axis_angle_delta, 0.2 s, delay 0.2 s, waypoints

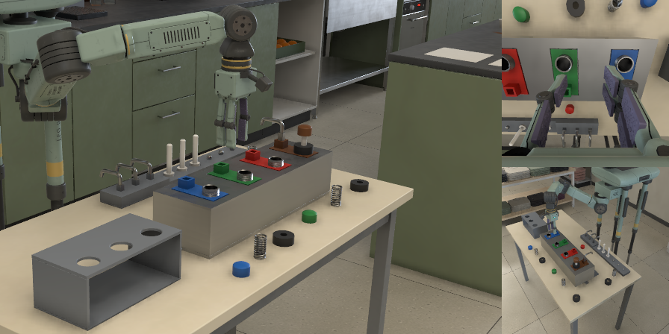R 733 80 228, 2 1 -100, 0 -100 -1, 50. Base. Camera 1713 -1365 753, -51 80 -32, 83 56 5

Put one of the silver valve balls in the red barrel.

position: 0.0 0.0 0.1
base: 0.0 7.2 0.0
